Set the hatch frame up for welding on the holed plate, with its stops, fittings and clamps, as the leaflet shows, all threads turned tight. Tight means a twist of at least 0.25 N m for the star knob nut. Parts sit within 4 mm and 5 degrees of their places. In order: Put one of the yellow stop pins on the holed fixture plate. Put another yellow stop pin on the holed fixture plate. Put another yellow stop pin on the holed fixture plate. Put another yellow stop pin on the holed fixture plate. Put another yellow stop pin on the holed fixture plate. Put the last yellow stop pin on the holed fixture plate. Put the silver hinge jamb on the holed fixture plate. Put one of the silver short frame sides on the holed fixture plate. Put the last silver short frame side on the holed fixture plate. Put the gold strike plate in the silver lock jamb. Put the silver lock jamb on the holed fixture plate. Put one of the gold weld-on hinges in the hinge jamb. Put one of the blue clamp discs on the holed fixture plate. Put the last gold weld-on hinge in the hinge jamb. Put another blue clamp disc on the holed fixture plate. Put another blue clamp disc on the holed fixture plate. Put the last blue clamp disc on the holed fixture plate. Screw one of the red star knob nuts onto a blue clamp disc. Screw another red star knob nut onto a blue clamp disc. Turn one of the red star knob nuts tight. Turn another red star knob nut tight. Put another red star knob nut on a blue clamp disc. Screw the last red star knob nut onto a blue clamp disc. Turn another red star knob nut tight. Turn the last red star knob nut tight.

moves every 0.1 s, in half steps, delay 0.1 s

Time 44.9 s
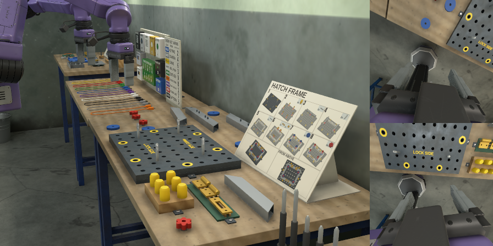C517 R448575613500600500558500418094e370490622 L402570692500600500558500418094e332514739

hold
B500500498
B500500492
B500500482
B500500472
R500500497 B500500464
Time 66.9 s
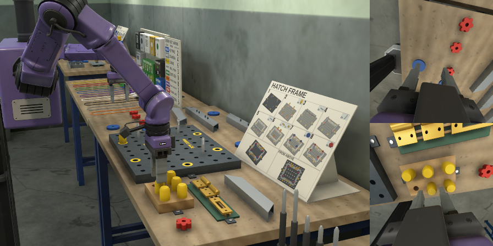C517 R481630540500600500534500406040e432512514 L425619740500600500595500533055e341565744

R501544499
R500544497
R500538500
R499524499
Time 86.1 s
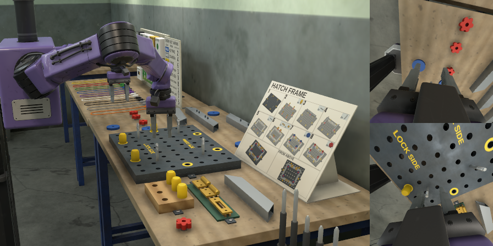C517 R481619600500600501600500508040e457536524 L425619740500600500594500533055e341565744

R527504317497468500500e408564351
R527504320497468500500e400574366
R525504330497470500500
R523510345497472500500
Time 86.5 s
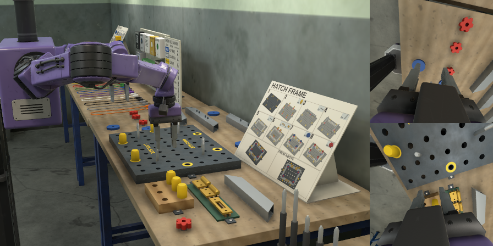C517 R485619576501600501597499522040e447543506 L425619739500600500594500533055e341565744

R517528378497478503500
R513544414497484503500
R508554449
R504554475497496500500
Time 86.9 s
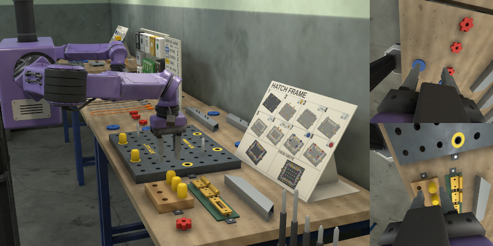C517 R488623558500600501594500533040e435553495 L425619739500600500594500533055e341565744

R500538489
R500522494
hold
hold
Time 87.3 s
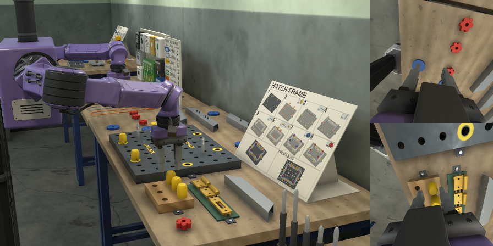C517 R488629556500600500594500534040e434555494 L425619740500600500594500533055e341565744

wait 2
R501508501
R504518502
R507534502
R507546502
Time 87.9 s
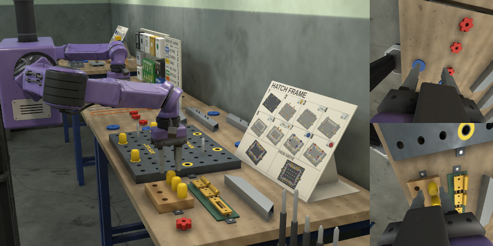C517 R488631556500600500594500534040e435554495 L425619739500600500595500533055e341565744

R504546502
R501540501
R500524500
hold
